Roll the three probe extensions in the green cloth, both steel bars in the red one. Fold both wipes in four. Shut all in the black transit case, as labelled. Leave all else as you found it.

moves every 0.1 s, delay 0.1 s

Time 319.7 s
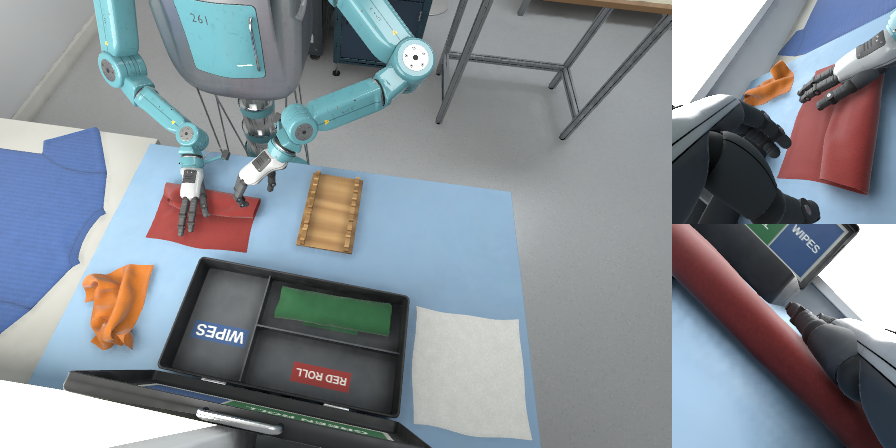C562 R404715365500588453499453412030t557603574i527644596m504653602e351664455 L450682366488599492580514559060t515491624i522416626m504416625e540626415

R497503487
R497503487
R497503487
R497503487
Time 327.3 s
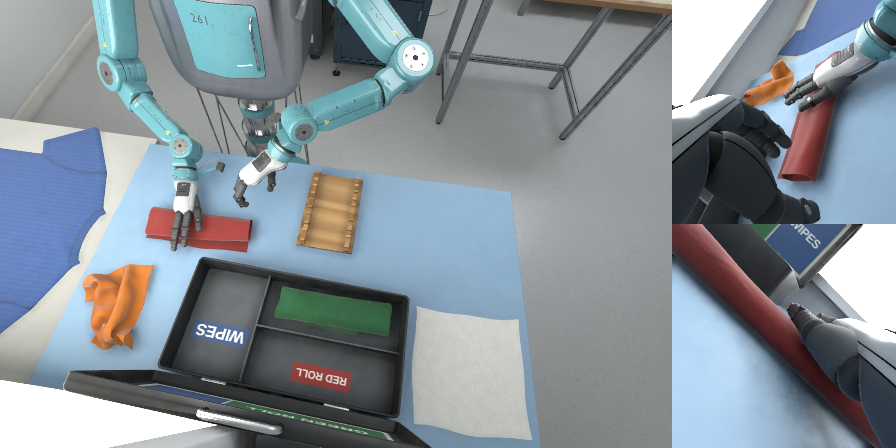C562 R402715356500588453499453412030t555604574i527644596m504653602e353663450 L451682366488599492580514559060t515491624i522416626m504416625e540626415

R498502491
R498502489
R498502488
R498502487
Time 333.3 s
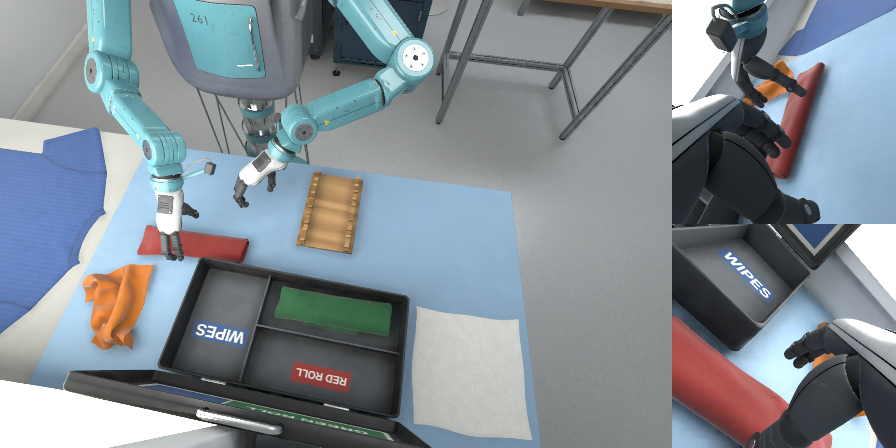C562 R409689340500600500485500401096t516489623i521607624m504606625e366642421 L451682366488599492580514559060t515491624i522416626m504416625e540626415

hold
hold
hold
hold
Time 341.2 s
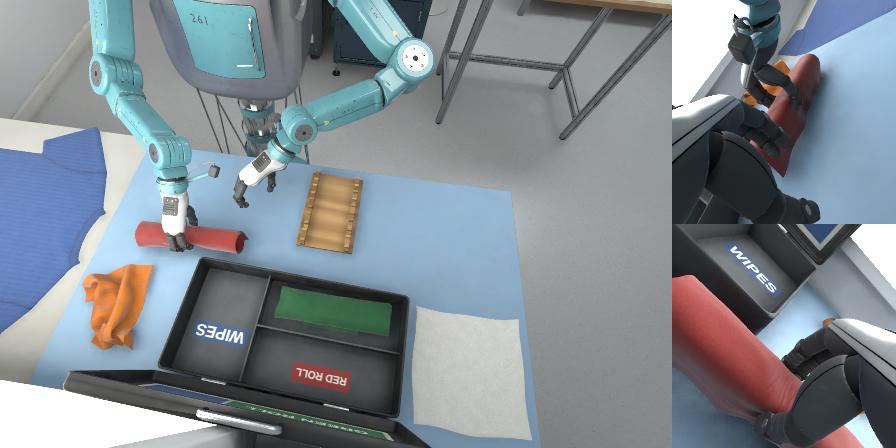C562 R410693341500600498485498401036t515519624i522570625m504571626e366644423 L450682365488599492580514559060t515491624i522416626m504416625e540626415

hold
hold
R501496500500500501500
hold
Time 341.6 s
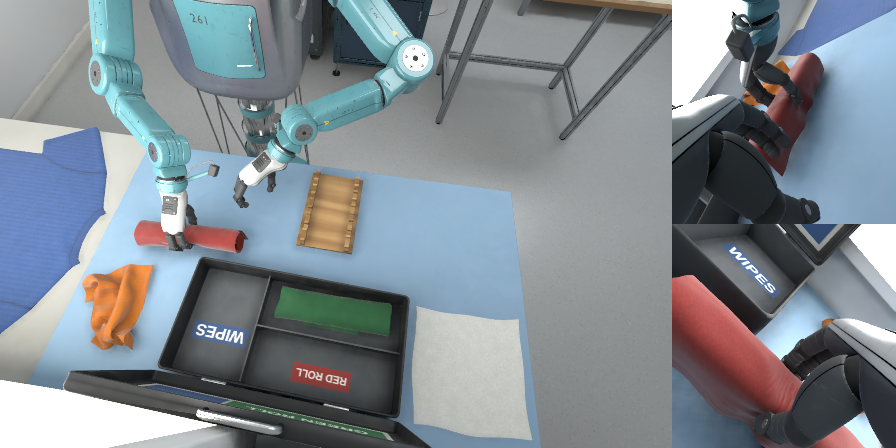C562 R410693341499600498485498401036t515519624i522570625m504571626e366644423 L450682365488599492580514559060t515491624i522416626m504416625e540626415

hold
hold
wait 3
R500493501
R500491501
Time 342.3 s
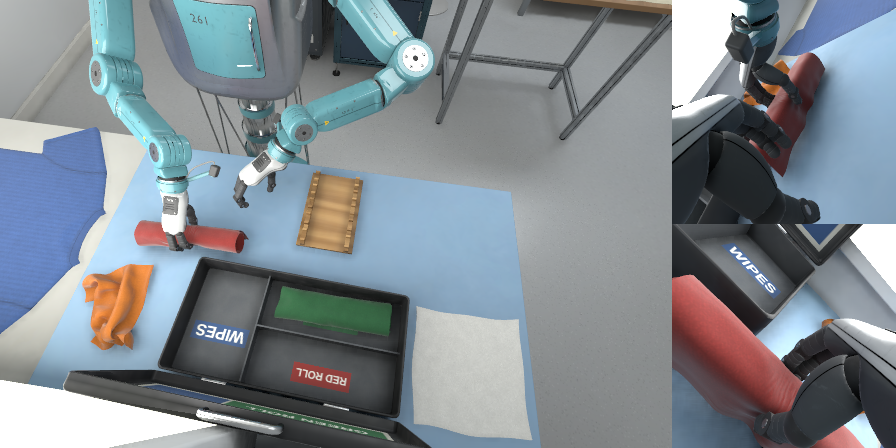C562 R410693341499600498485498401036t515519624i522570625m504571626e367644423 L450682365488599492580514559060t515491624i522416626m504416625e540626415

R500488500
R500485500e496495496
R501482500e496494495
R501481501e497495496
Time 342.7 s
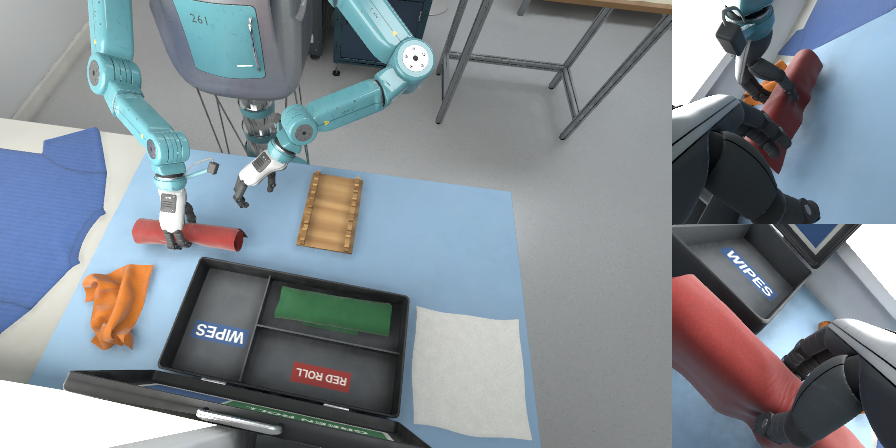C562 R410689341499600498485498401036t515519624i522570625m504571626e365643422 L450682365488599492580514559060t515491624i522416626m504416625e540626415

R500480501e497495496
R500480500e497494496
R500481500e498494496
R500481501e498494497
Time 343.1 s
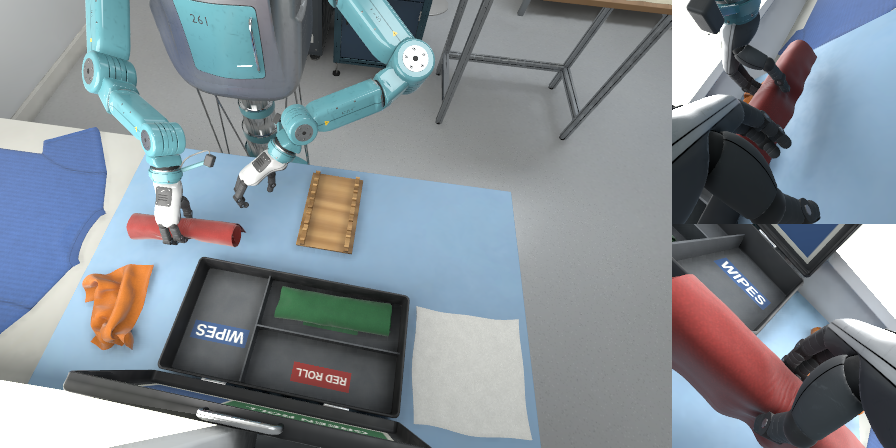C562 R410682341499600498485498401036t515519624i522570625m504571626e364641420 L450682365488599492580514559060t515491624i522416626m504416625e540626415

R500480501e498494496
R500480500e498494496
R500482500e499494496
R500484500e499494497
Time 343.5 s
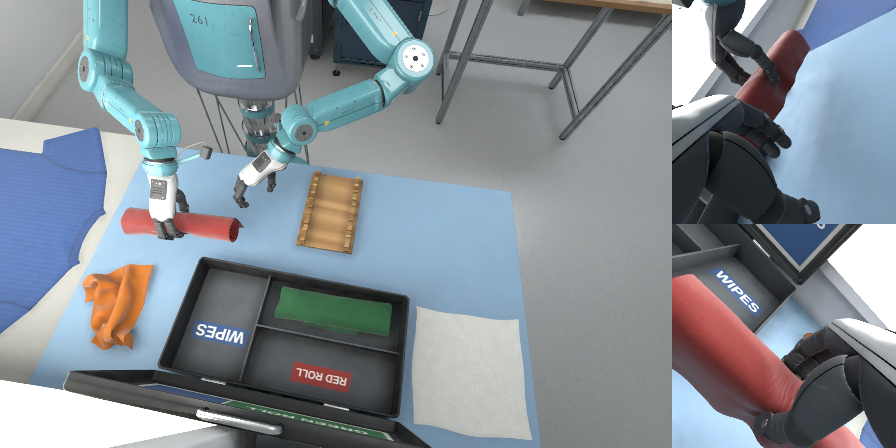C562 R410676341499600498485498401036t515519624i522570625m504571626e364639419 L450682365488599492580514559060t515491624i522416626m504416625e540626415

R500487501e499495498
R500490501e499497498
R500493500e500498498
Re500498499
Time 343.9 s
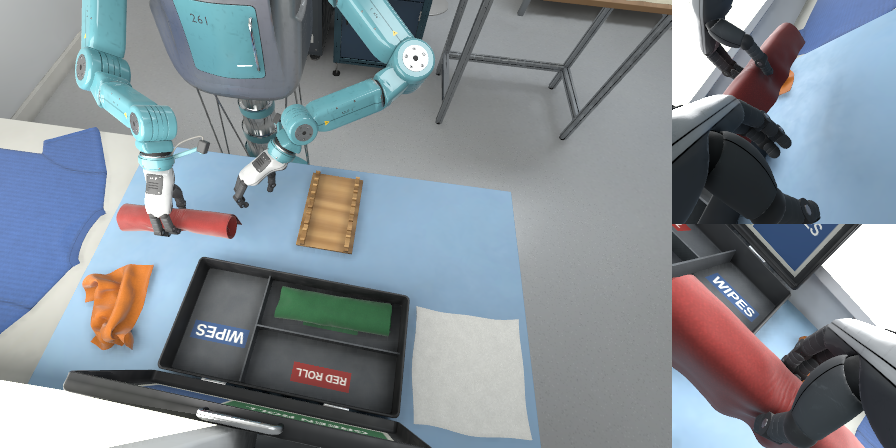C562 R410672341499600498485498401036t515519624i522570625m504571626e363638419 L450682365488599492580514559060t515491624i522416626m504416625e540626415

hold
R501496501
hold
hold
R500497501
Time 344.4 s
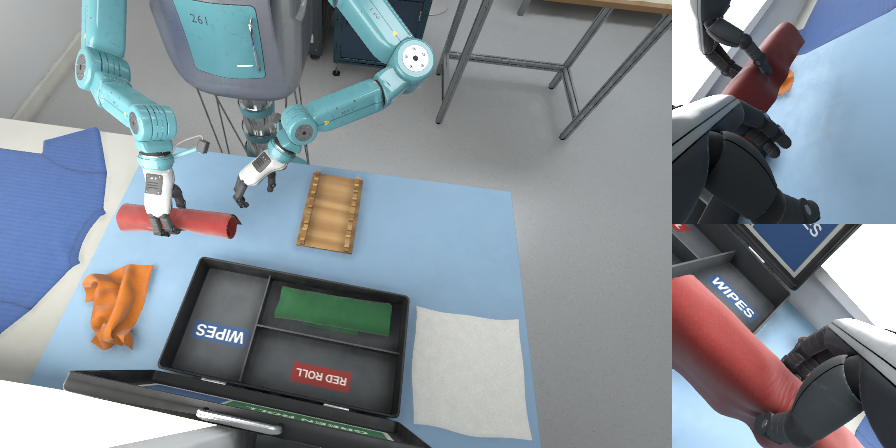C562 R410672341499600498485498401036t515519624i522570625m504571626e364638418 L450682365488599492580514559060t515491624i522416626m504416625e540626415

R500497502
R500497502
hold
hold
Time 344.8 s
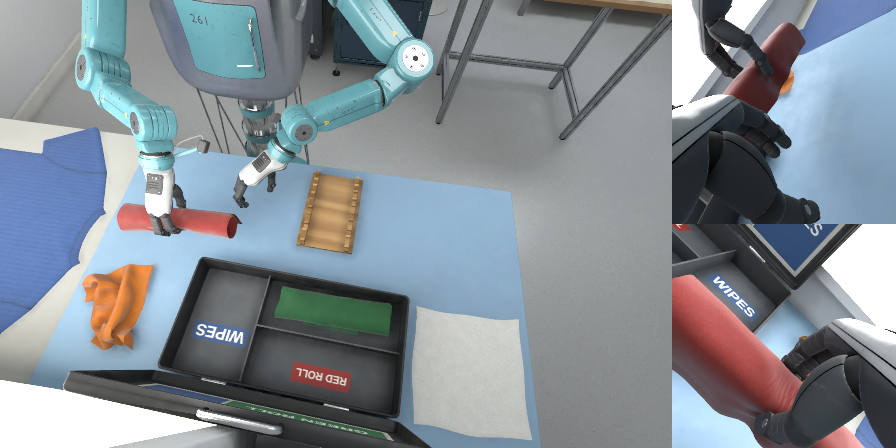C562 R410673341499600498485498401036t515519624i522570625m504571626e363638419 L450682365488599492580514559060t515491624i522416626m504416625e540626415

R500496500
hold
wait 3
R499496501 B500501500
R498496501 B500502500
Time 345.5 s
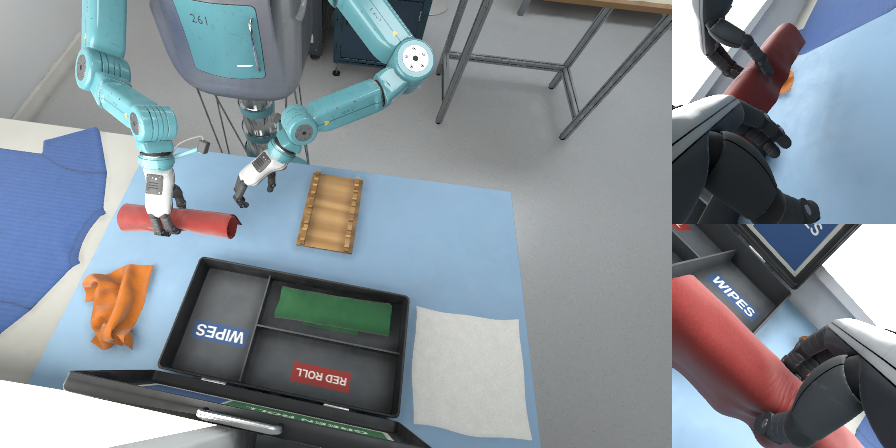C562 R410673341499600498485498401036t515519624i522570625m504571626e363638419 L451682365488599492580514559060t515491624i522416626m504416625e540626415

R497496501 B500503500
R497495501 B500504500
R495496501 B500505500
R495496502 B500505500
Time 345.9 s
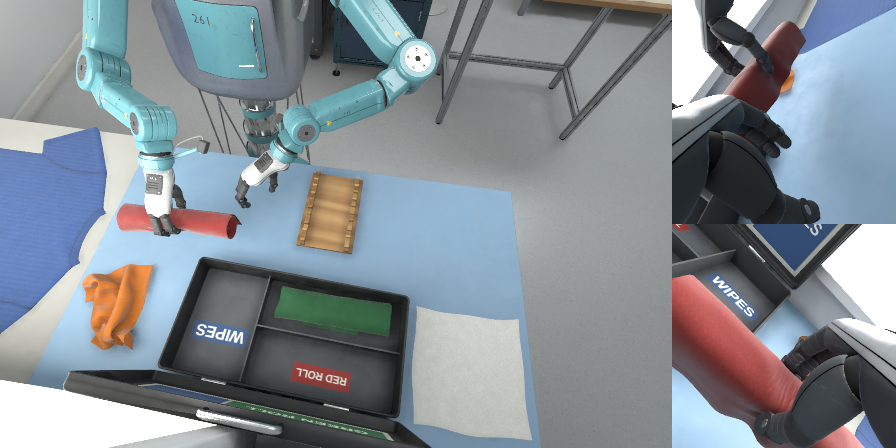C562 R410673341499600498485498401036t515519624i522570625m504571626e364639419 L452682365488599492580514559060t515491624i522416626m504416625e541626415

R494496502 B500506500
R492496502 B500507500
R491496501 B500508500
R492496502 B500509500
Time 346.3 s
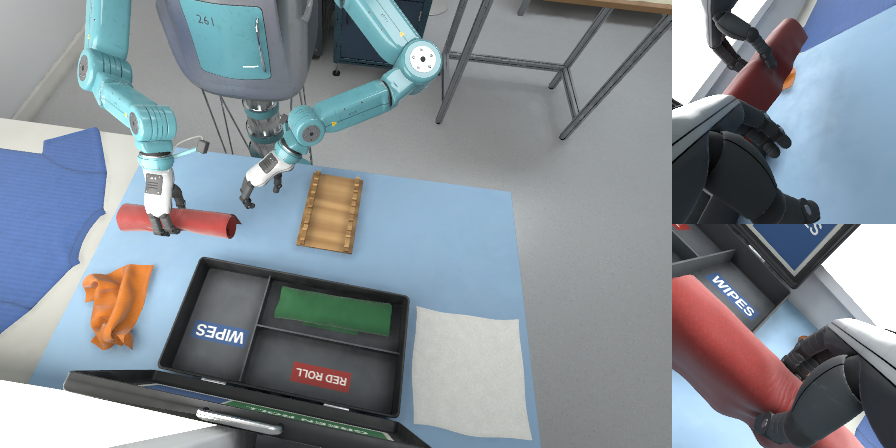C562 R409673341499600498485498401036t515519624i522570625m504571626e364639419 L455682365488599492580514559060t515491624i522416626m504416625e544626415

R491495502 B500509500
R489496502 B500510500
R488496502 B500511500
R488496502 B500512500
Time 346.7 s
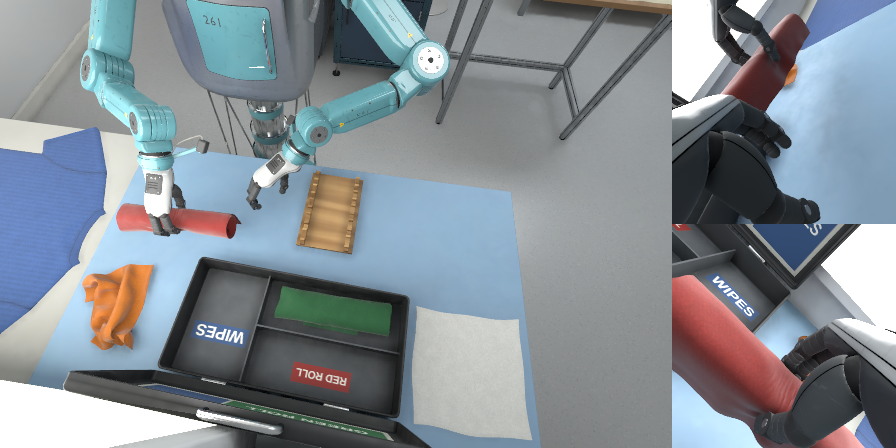C562 R409673341499600498485498401036t515519624i522570625m504571626e365640420 L460682364488599492580514559060t515491624i522416626m504416625e549626414

R488495502 B500512500
R487495502 B500512500
R486496503 B500513500
R486496503e487499503 B500514500
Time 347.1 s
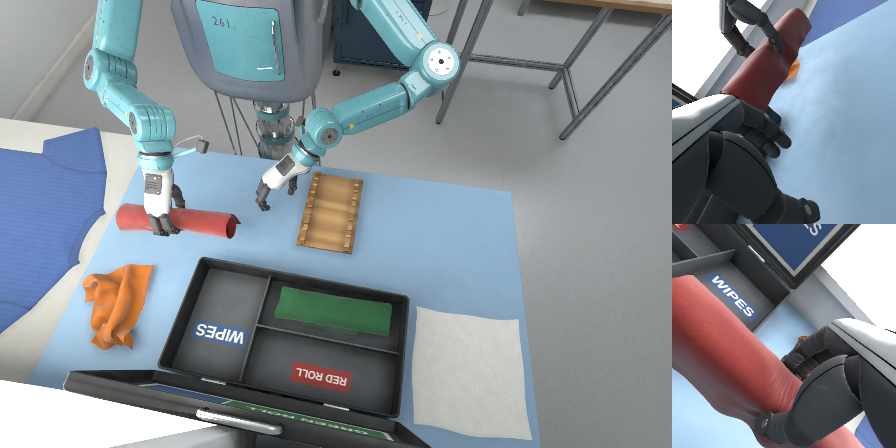C562 R409673341499600498485498401036t515519624i522570625m504571626e366641421 L465682363488599492580514559060t515491624i522416626m504416625e554626413

R486496502e487498503 B500514500
R485496502e488498504 B500515500
R484496503e488499505 B500515499
R484496503e487500505 B500515499
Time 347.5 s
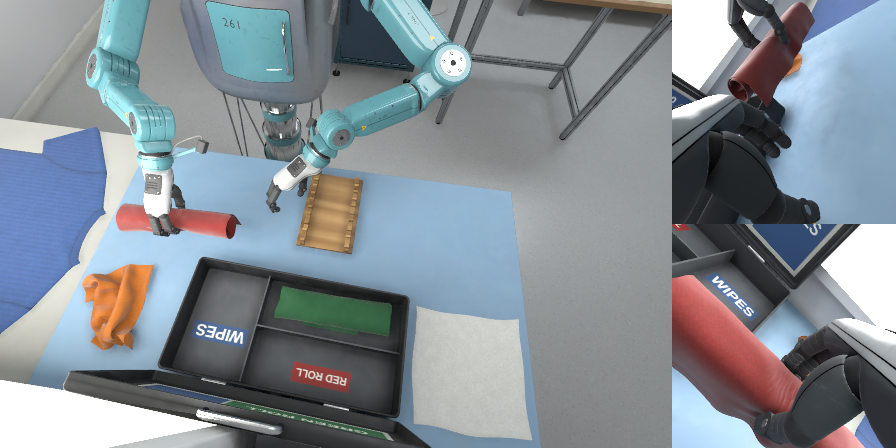C562 R409673341499600498485498401036t515519624i522570625m504571626e367641422 L472682362488599492580514559060t515491624i522416626m504416625e561626412

R484496503e487499505 B500516500
R483496503e487498505 B500516500
R484495503e488498506 B500516500
R483496503e488499506 B500517500
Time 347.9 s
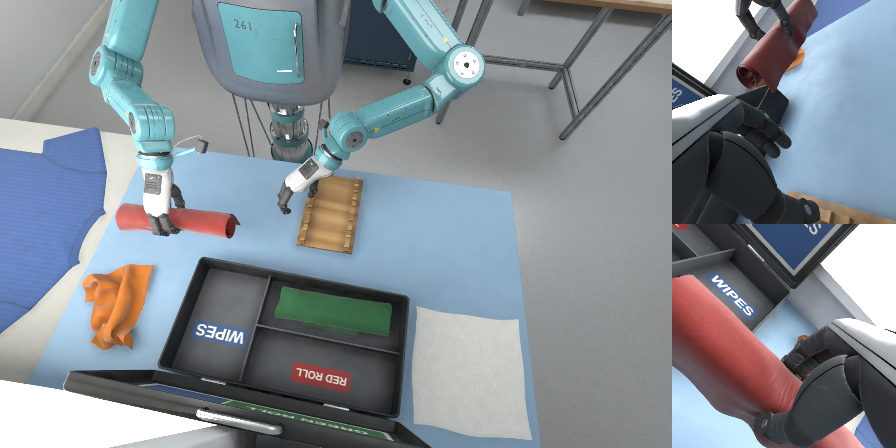C562 R409673341499600498485498401036t515519624i522570625m504571626e369641424 L479682361488599492580514559060t515491624i522416626m504416625e568626411

R482496503e488499506 B500517500
R483496503e488498506 B500517500
R482495502e488497506 B500517500
R482496503e488497506 B500517500
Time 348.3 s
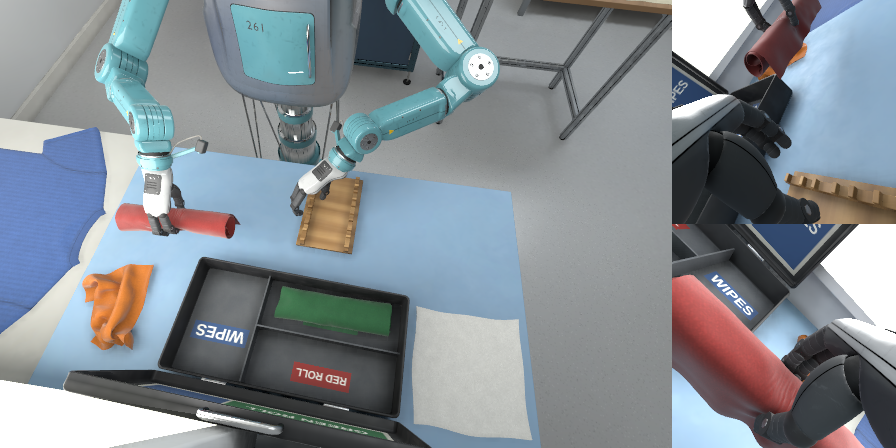C562 R409673341499600498485498401036t515519624i522570625m504571626e372640426 L486682360488599492580514559060t515491624i522416626m504416625e576626410

R483496503e488498506 B500517500
R483496503e488498506 B500516500
R483496503e489497506 B500516500
R482496503e489496507 B500517500
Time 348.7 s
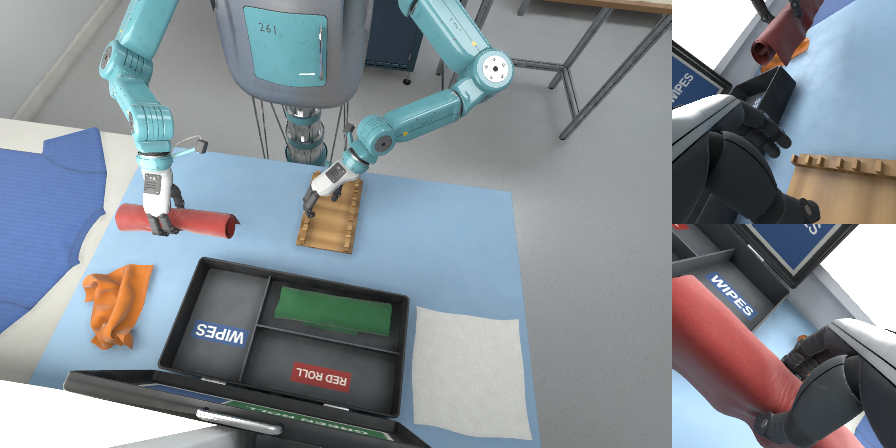C562 R408673341499600498485498401036t515519624i522570625m504571626e374640428 L494682359488599492580514559060t515491624i522416626m504416625e583626409

R483495503e490496506 B500517500
R484495503e490497506 B500516500
R484496503e490497506 B500515500
R483496503500501500500e490497506 B500515500
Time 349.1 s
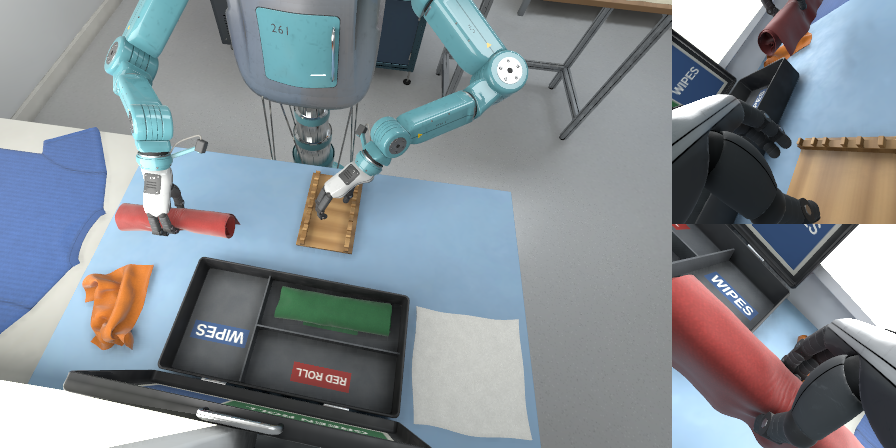C562 R408673341499600498485498401036t515519624i522570625m504571626e377639429 L501682358488599492580514559060t515491624i522416626m504416625e590626408

R485496503e491496506 B500515500
R486496502e492496506 B500515499
R486496502e492496505 B500514499
R485496503e492497505 B500513500
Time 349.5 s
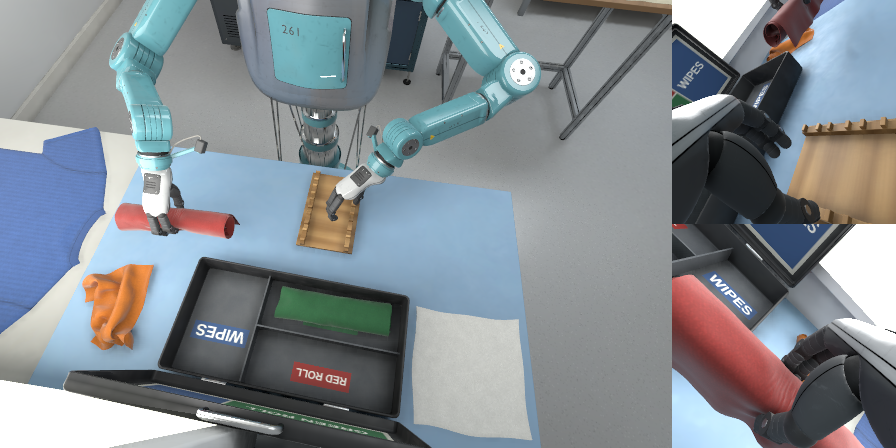C562 R408673342499600498484498401036t515519624i522570625m504571626e380638431 L507682357488599492580514559060t515491624i522416626m504416625e596626407

R487495503e493497505 B500513500
R487495502e493496505 B500513500
R489495502e494496504 B500512500
R489496502e494497504 B500511500
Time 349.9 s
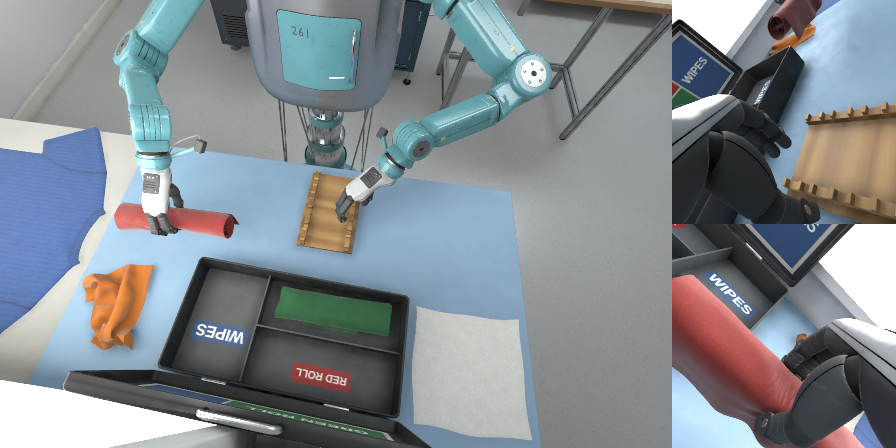C562 R408673342499600498484498401036t515519624i522570625m504571626e383637433 L513682356488599492580514559060t515491624i522416626m504416625e602626406

R488496502e494497504 B500510500
R489496502e495497504 B500510500
R491495502e495497504 B500509500
R492496502e496497503 B500508500
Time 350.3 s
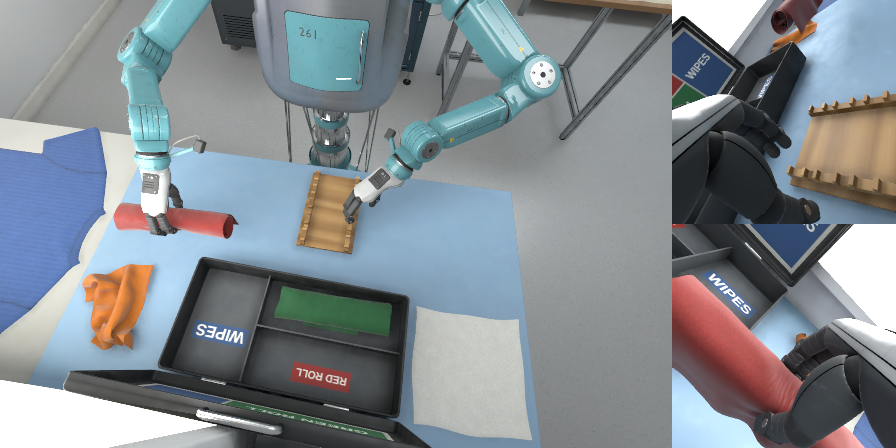C562 R408673342500600498484498401036t515519624i522570625m504571626e385636434 L517682355488599492580514559060t515491624i522416626m504416625e606626405

R492496502e496497503 B500507500
R493496502e496497502 B500507500
R495496502e497498502 B500506500
R496496501e498498501 B500505500
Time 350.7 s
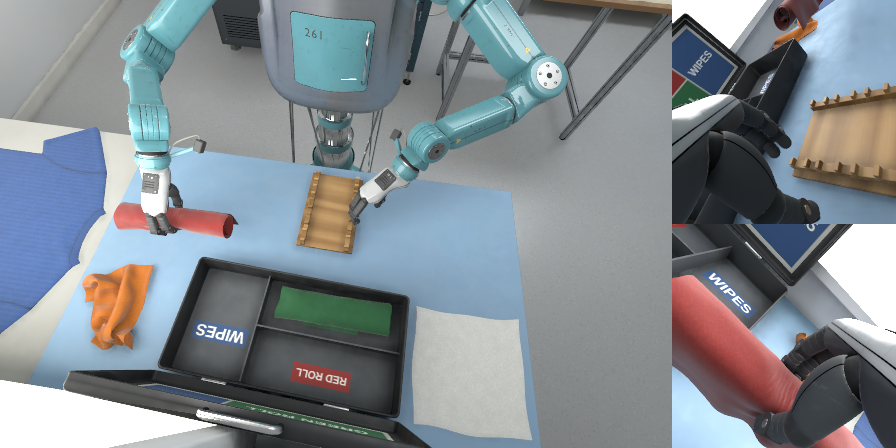C562 R408673342499600498484498401036t515519624i522570625m504571626e387636435 L520682355488599492580514559060t515491624i522416626m504416625e609626405

R496495501e498497501 B500504500
R496496501e498498501 B500504500
R497496501e498498500
Re499499500 B500502500
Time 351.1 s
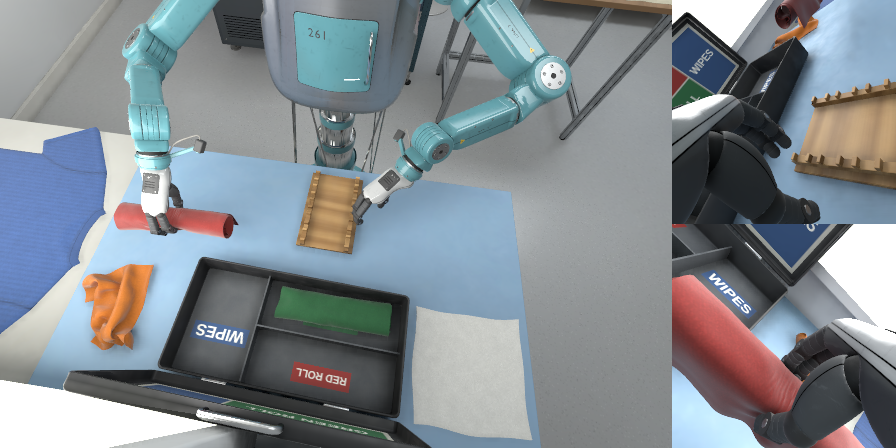C562 R408673342499600498484498401036t515519624i522570625m504571626e388635435 L522682355488599492580514559060t515491624i522416626m504416625e611626404

hold
hold
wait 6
B500501500
B501502500
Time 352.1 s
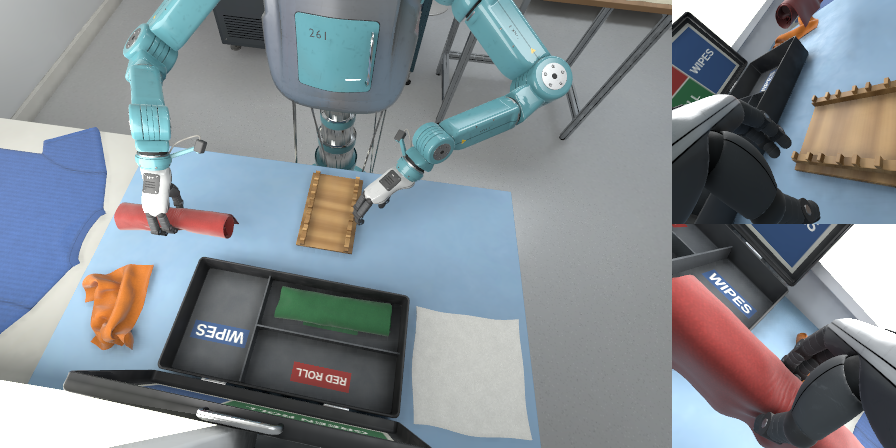C562 R408673342499600498484498401036t515519624i522570625m504571626e388635435 L522682355488599492580514559060t515491624i522416626m504416625e611626404

B501504501
B501505501
B501506501
B502507501
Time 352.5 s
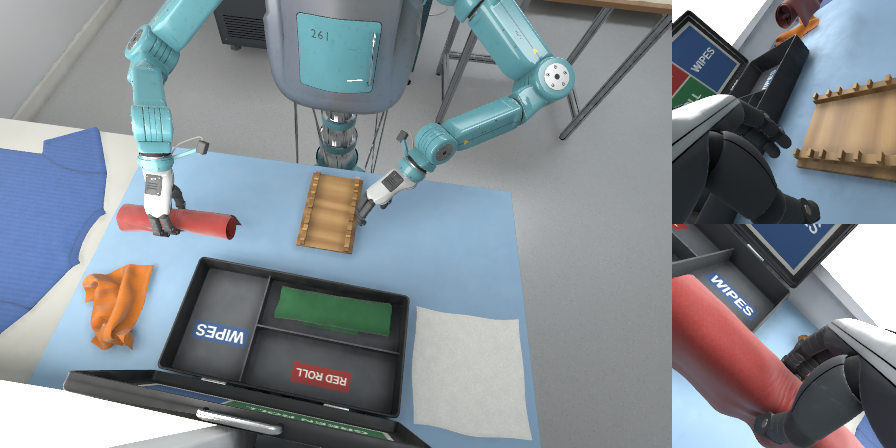C562 R410673341499600498484498401036t515519624i522570625m504571626e391635434 L524682354488599492580514559060t515491624i522416626m504416625e614626404

B502508501
B502509501
B502509501
B502510501
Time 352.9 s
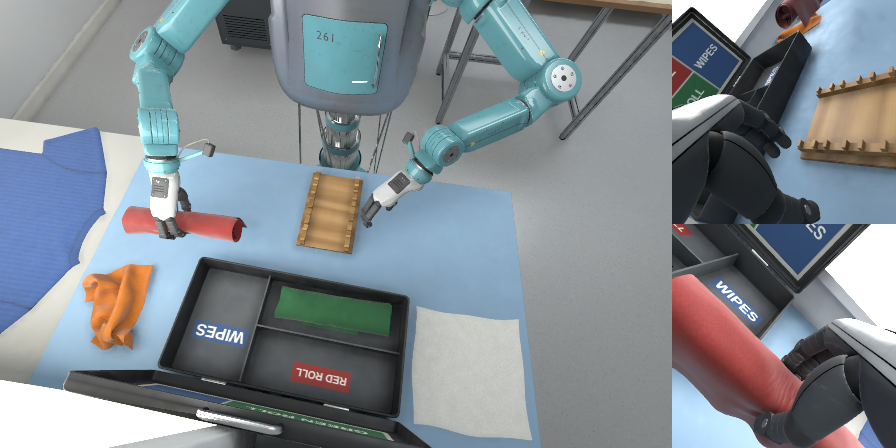C562 R414673339499600498485498401036t515519624i522570625m504571626e394635432 L528682353489599492580514559060t515491624i522416626m504416625e618626403

B503510501
B503510502
B502509502
B502509501
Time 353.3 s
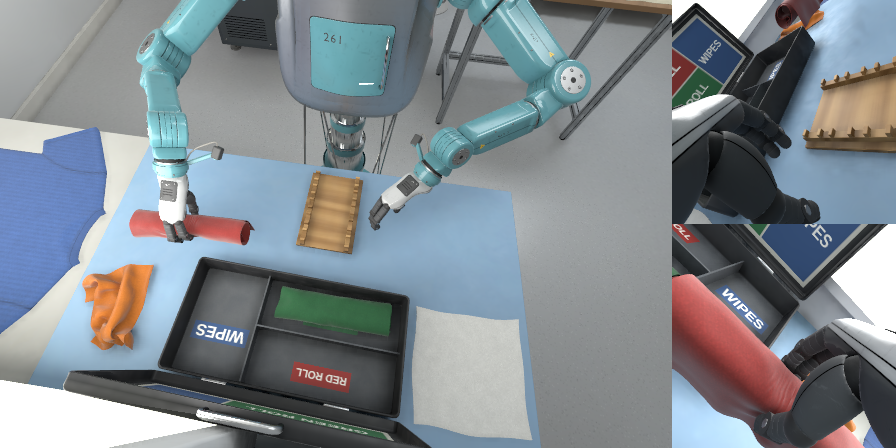C562 R419673337499600498485498401036t515519624i522570625m504571626e399635430 L533682351489599492579514559060t515491624i522416626m504416625e622626401

B502508501
B502507501
B501506501
B501506501
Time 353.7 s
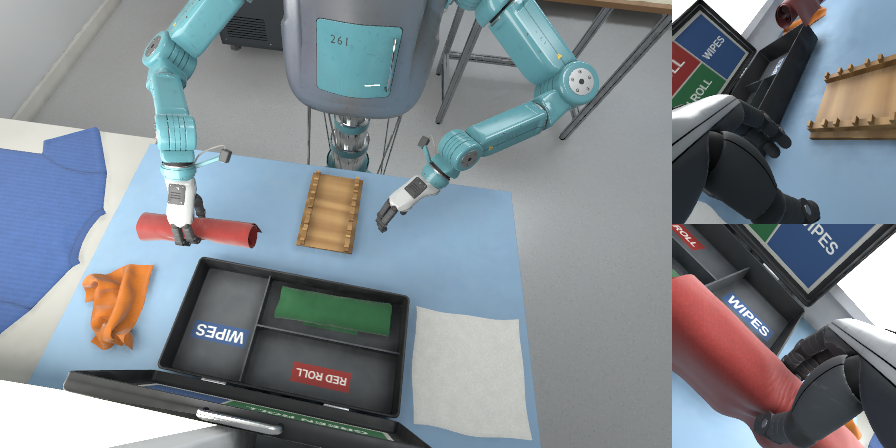C562 R423673335499600498486498401036t515519624i522570625m504571626e402635428 L536682350489599492579514560060t515491624i522416626m504416625e625626401

B501505501
hold
B501501500
hold
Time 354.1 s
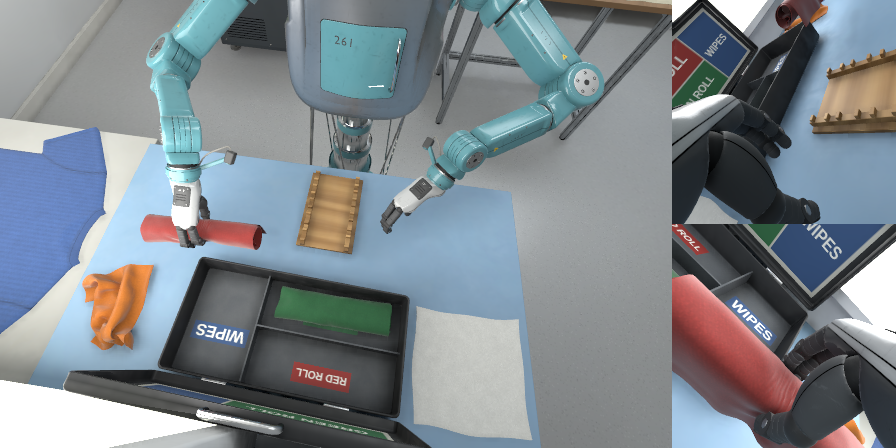C562 R425673334499600498486498401036t515519624i522570625m504571626e403635428 L538682349489599492579514560060t515491624i522416626m504416625e627626400

B500501500
B500503500
B501505500
B501506501
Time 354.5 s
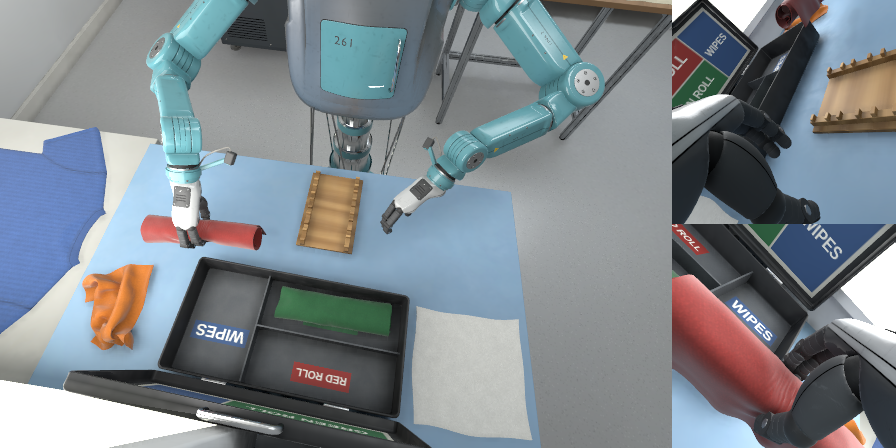C562 R425673334500600498486498401036t515519624i522570625m504571626e405635427 L539682349489599492579514560060t515491624i522416626m504416625e628626400

B502506501
B502507501
B502508501
B502509501
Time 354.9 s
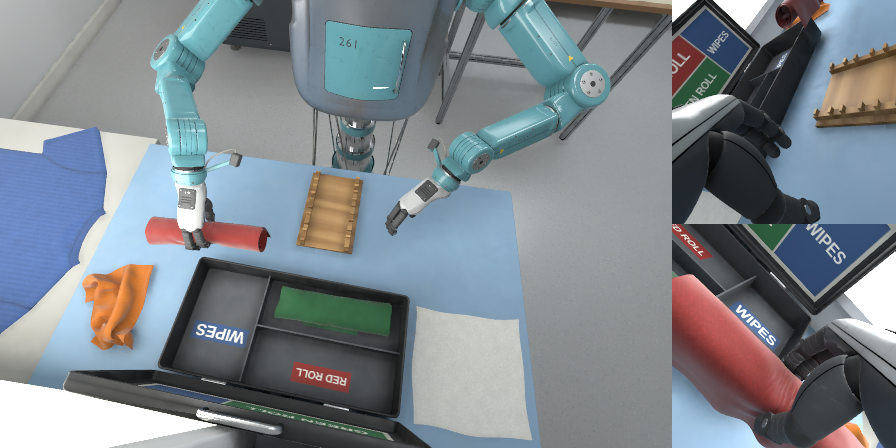C562 R428673333500600498486498401036t515519624i522570625m504571626e408635426 L542682348489599492579514560060t515491624i522416626m504416625e631626399

B502510502
B502510502
B503509501
B503509501
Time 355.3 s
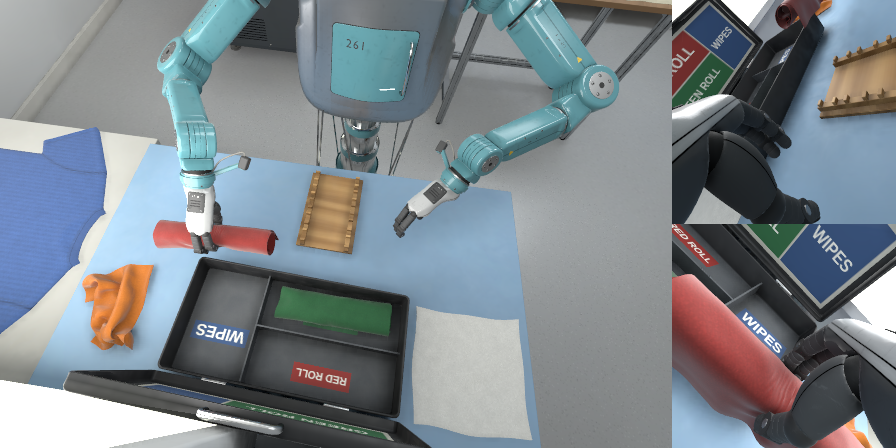C562 R433673331499600498487498401036t515519624i522570625m504571626e412635423 L547682346489599491578514560060t515491624i522416626m504416625e636626398

B502509501
B502509501
B502509501
B502508501
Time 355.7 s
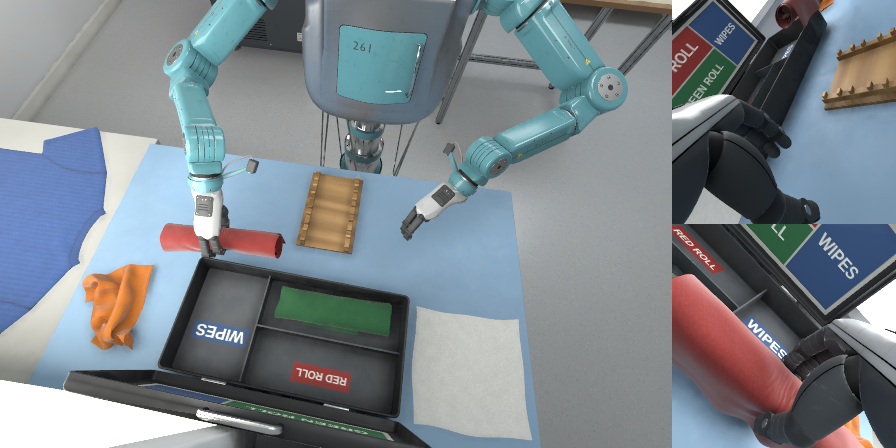C562 R438673329499600498487498401036t515519624i522570625m504571626e416635422 L551682345489599491578514561060t515491624i522416626m504416625e640626397

B501506501
B501505501
B501504501
hold
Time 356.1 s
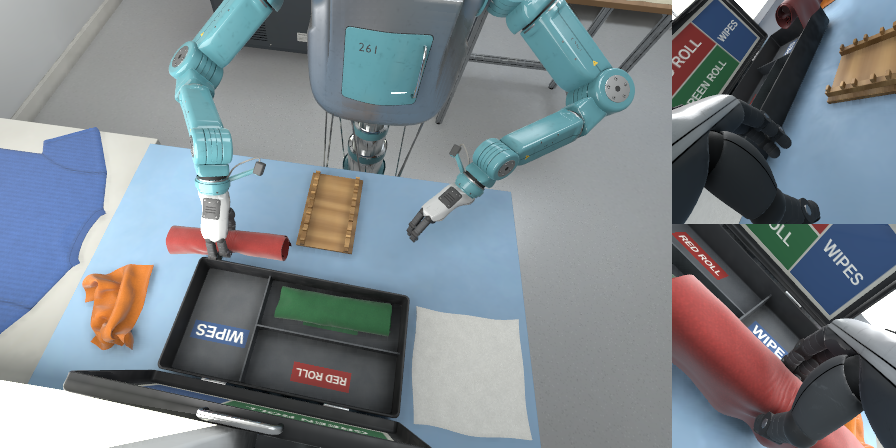C562 R441673328499600498487498401036t515519624i522570625m504571626e419635420 L554682344489599491578514561060t515491624i522416626m504416625e642626396

hold
B500501500
B500502500
B501503500
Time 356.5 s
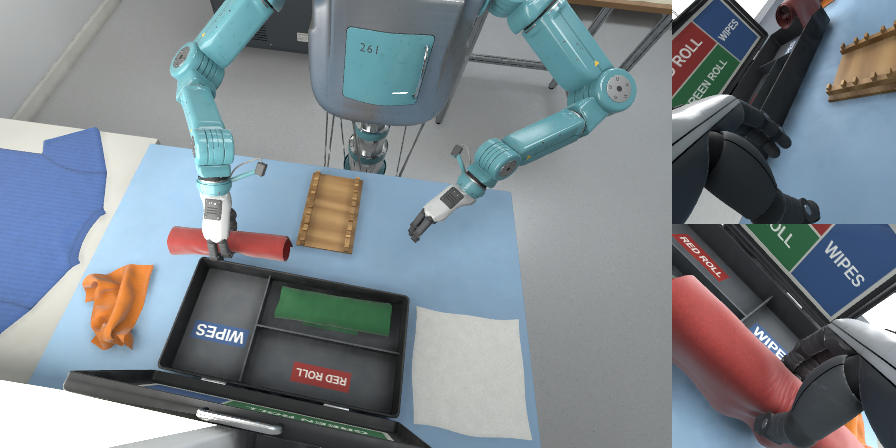C562 R441673328500600498487498401036t515519624i522570625m504571626e419635420 L555682344489599491578514561060t515491624i522416626m504416625e643626396

B501504501
B502506501
B502507501
B502508501
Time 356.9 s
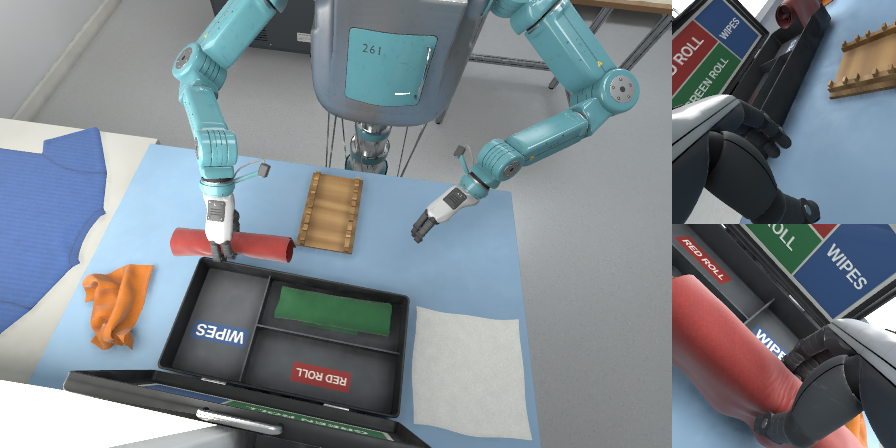C562 R443673327500600498487498401036t515519624i522570625m504571626e421635419 L557682343489599491578514561060t515491624i522416626m504416625e645626395

B502509501
B502509501
B502509501
B502510502
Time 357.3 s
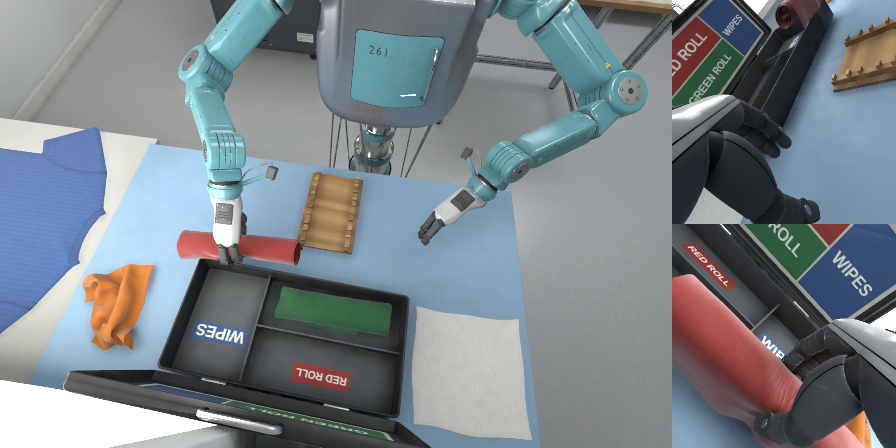C562 R448673325499600498488498401036t515519624i522570625m504571626e425635417 L561682342489599491578514561060t515491624i522416626m504416625e649626394

B502510502
B502509501
B503509501
B503509501
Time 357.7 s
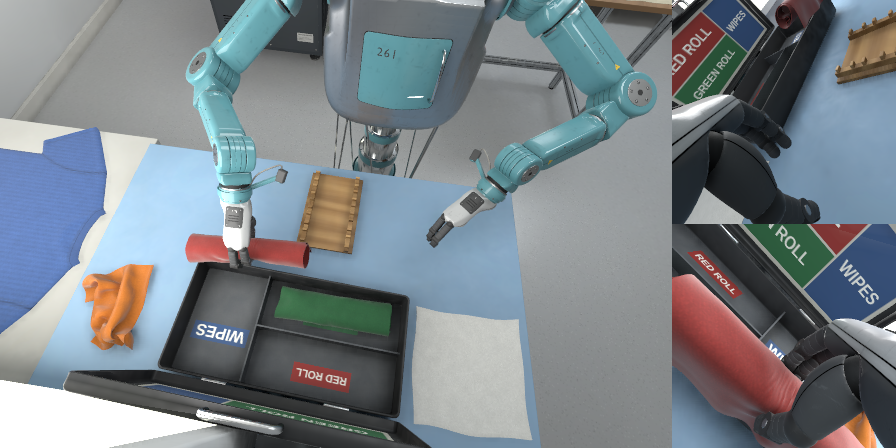C562 R453673323499600498488498401036t515519624i522570625m504571626e430635415 L566682340489599491577514562060t515491624i522416626m504416625e654626393

B502508501
B501507501
B501506501
B501504501
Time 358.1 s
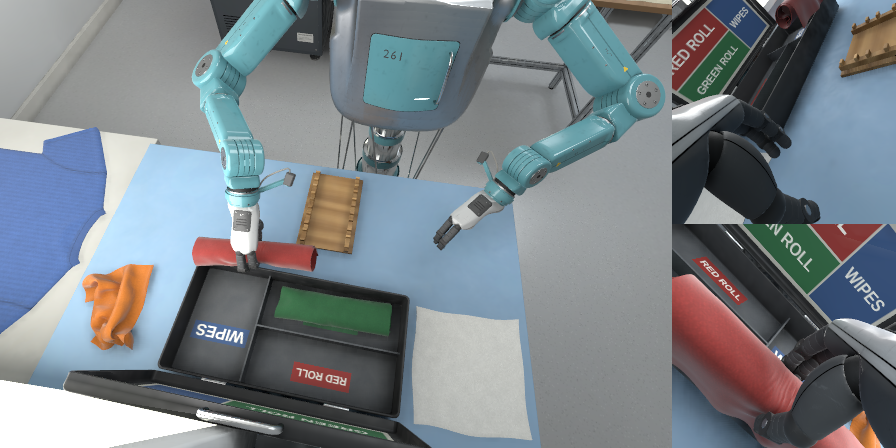C562 R457673321499600498489498401036t515519624i522570625m504571626e433635414 L570682339489599491577514562060t515491624i522416626m504416625e657626393

B501503500
hold
hold
B500501501
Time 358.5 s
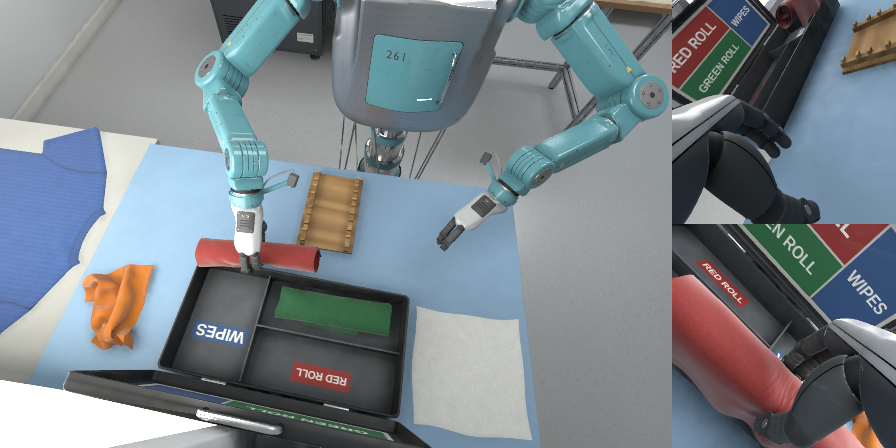C562 R458673321499600498489498401036t515519624i522570625m504571626e434635413 L571682339489599491577514562060t515491624i522416626m504416625e658626392

B501503501
B501504501
B501505501
B501506501
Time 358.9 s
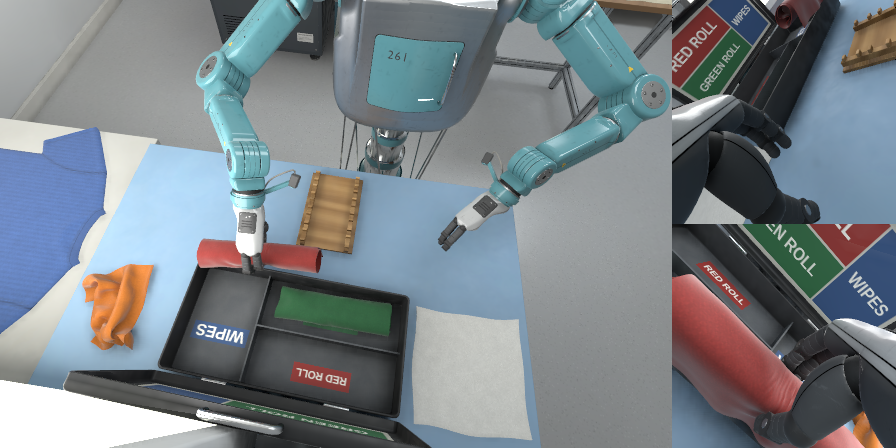C562 R459673320499600498489498401036t515519624i522570625m504571626e436635413 L573682338489599491577514562060t515491624i522416626m504416625e660626392

B502507500
B502508501
B502509501
B502509501
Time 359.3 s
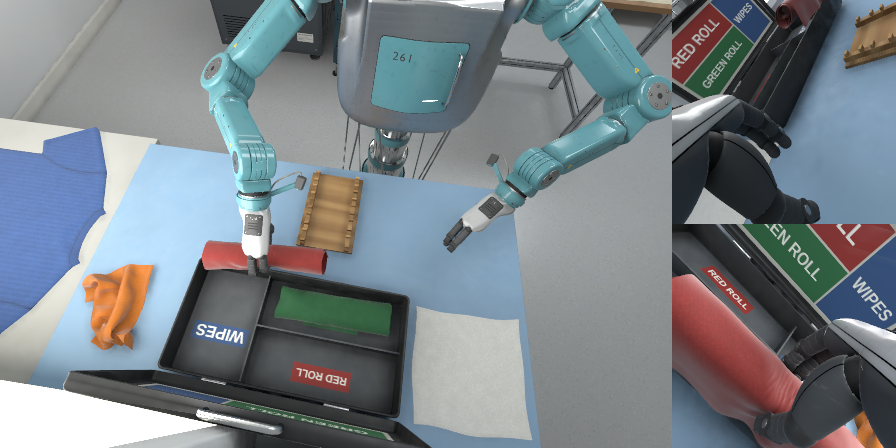C562 R463673319500600498489498401036t515519624i522570625m504571626e439635411 L576682337489599491577514562060t515491624i522416626m504416625e663626391

B502510501
B503510502
B503510502
B502509501
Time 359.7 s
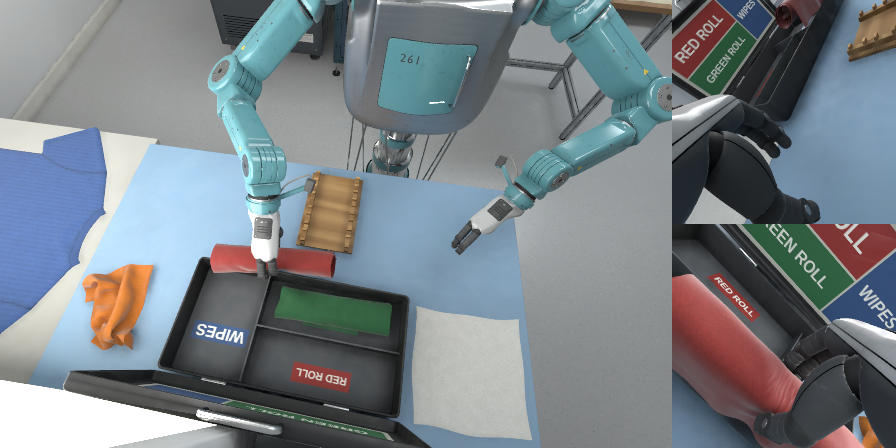C562 R468673317500600498490498401036t515519624i522570625m504571626e444635409 L581682336489599491577514563060t515491624i522416626m504416625e668626390

B502509501
B502508501
B502507501
B501506501
